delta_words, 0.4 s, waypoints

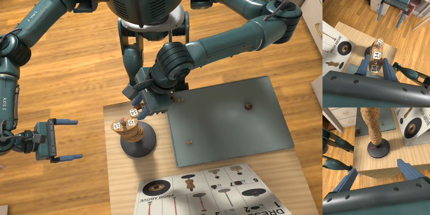R -355 715 147, 68 71 18, 25 0 -97, 110. L -111 569 198, -50 84 -20, -37 0 93, 35. Base. Camera 900, -8 94 33, 100 9 0

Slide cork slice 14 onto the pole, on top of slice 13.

R right 0 L left 64 down 8 near 18 cw 9 close 6 B500500500
